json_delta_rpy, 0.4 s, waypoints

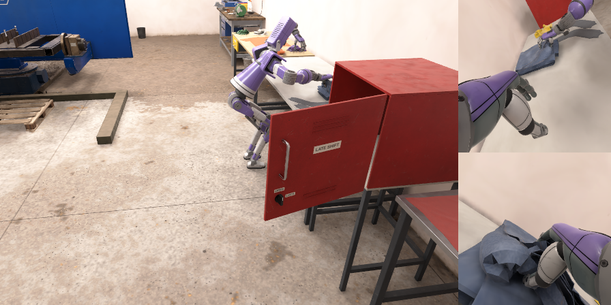R 550 -311 888, 59 3 -81, 81 2 59, 50, tips 15 13 124, 21 79 125, 4 78 125, -13 79 122. L 429 211 1064, 1 1 -100, -50 86 0, 62, tips 15 -8 125, 21 -85 125, 4 -86 125, -12 -86 122. Base. Camera -667 -2786 1742, 13 86 -50, 99 -15 0

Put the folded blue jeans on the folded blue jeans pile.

{"right": {"position": {"x": 8.7, "y": 0.4, "z": -0.7}, "rotation": {"roll": -0.4, "pitch": 2.9, "yaw": 0.0}, "grip": 0.67, "thumb": {"thumb_x": 0.1, "thumb_y": -9.1, "thumb_z": 0.0}, "index": {"index_x": 0.0, "index_y": 3.2, "index_z": 0.0}, "middle": {"middle_x": 0.0, "middle_y": 3.3, "middle_z": 0.0}, "ring": {"ring_x": 0.0, "ring_y": 4.4, "ring_z": 0.0}}, "left": {"position": {"x": 0.2, "y": -0.1, "z": -0.1}, "thumb": {"thumb_x": 0.1, "thumb_y": 0.3, "thumb_z": 0.0}, "index": {"index_x": 0.0, "index_y": -0.2, "index_z": 0.0}, "middle": {"middle_x": 0.0, "middle_y": -0.2, "middle_z": 0.0}, "ring": {"ring_x": 0.0, "ring_y": 0.2, "ring_z": 0.0}}, "base": {"forward": 0.0, "left": -0.1, "turn_left": 0.0}}
